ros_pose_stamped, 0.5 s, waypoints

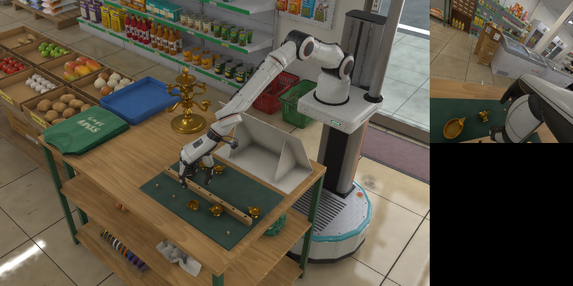R 893 -91 937, 10 6 -99, 87 -49 6, 40, tips 22 24 177, 21 108 178, 9 62 105, -14 57 94, -31 55 84. Base. Camera 1700 793 2041, -57 -55 -61, -69 73 -1
pose: {position: {x: 0.8934, y: -0.0912, z: 0.9372}, orientation: {x: 0.861, y: 0.505, z: 0.060, w: 0.001}}
gripper: {position: 0.0400}
thumb: {thumb_x: 0.0216, thumb_y: 0.0237, thumb_z: 0.1767}
index: {index_x: 0.0214, index_y: 0.1083, index_z: 0.1782}
middle: {middle_x: 0.0087, middle_y: 0.0619, middle_z: 0.1051}
ring: {ring_x: -0.0140, ring_y: 0.0573, ring_z: 0.0941}
little: {little_x: -0.0305, little_y: 0.0555, little_z: 0.0843}
base: {forward: 0.0000, left: 0.0000, turn_left: 0.000}

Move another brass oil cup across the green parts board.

pose: {position: {x: 0.9042, y: -0.0760, z: 0.9283}, orientation: {x: 0.969, y: 0.223, z: 0.101, w: 0.018}}
gripper: {position: 0.0408}
thumb: {thumb_x: 0.0216, thumb_y: 0.0235, thumb_z: 0.1767}
index: {index_x: 0.0213, index_y: 0.1085, index_z: 0.1781}
middle: {middle_x: 0.0091, middle_y: 0.0619, middle_z: 0.1054}
ring: {ring_x: -0.0141, ring_y: 0.0575, ring_z: 0.0941}
little: {little_x: -0.0300, little_y: 0.0552, little_z: 0.0849}
base: {forward: -0.0002, left: 0.0001, turn_left: 0.000}
